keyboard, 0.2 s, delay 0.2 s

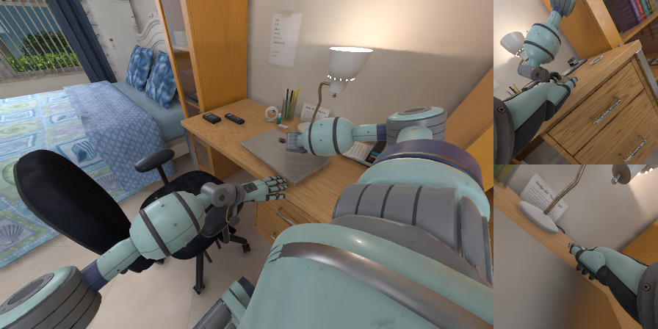R 328 475 604, 40 91 9, 77 -39 50, 0, tips 65 95 80, 23 80 105, 4 85 111, -13 79 106. L 70 491 355, 32 93 19, -80 37 -48, 28, tips 56 -104 74, 26 -140 101, 4 -154 102, -18 -145 97. Camera 1208, 1 65 76, 100 -1 0

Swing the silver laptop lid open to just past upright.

R> d1 f4 s1
